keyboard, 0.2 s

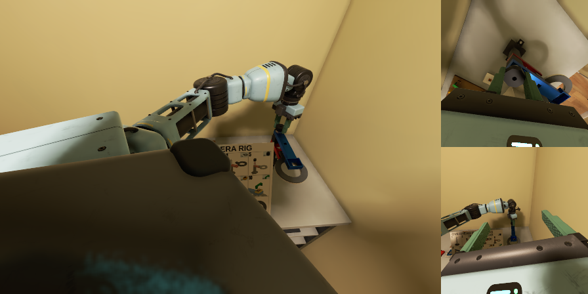R 298 30 33, -2 7 100, 98 -20 3, 110. L 263 381 528, 0 100 0, 46 0 -89, 38. Base. Head 57 43. Camera 1401, 0 69 73, 100 0 0

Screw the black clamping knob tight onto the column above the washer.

L> a1 e23 x9
